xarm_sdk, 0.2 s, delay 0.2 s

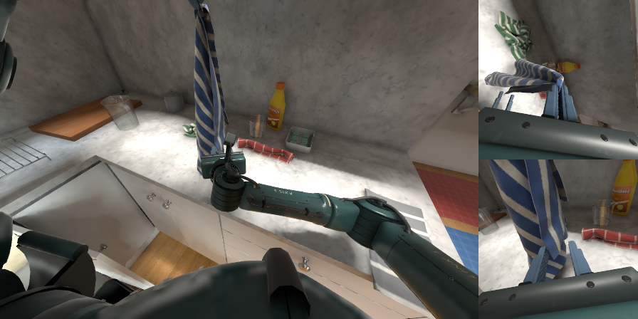R 484 154 1043, 90 35 -25, 36 -93 0, 36. L 527 195 1385, 70 -16 -70, 43 -69 58, 4. Base. Head 12 42. Camera 111 17 1358, 73 15 -67, 21 -98 0
right.set_servo_cartesian([484.0, 153.6, 1043.5, 179.0, -75.3, 22.3])
right.set_gripper_position(277)
left.set_servo_cartesian([526.9, 194.8, 1385.1, 140.2, -24.4, 50.6])
left.set_gripper_position(29)
base.move(0.0, 0.0, 0.0)
head.move(12.0, 42.0)

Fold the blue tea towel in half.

right.set_servo_cartesian([488.0, 153.4, 1043.2, 179.2, -75.2, 22.1])
left.set_servo_cartesian([526.6, 194.6, 1385.1, 140.1, -24.3, 50.7])
left.set_gripper_position(33)
base.move(0.0, -0.2, 0.0)
head.move(12.1, 42.0)
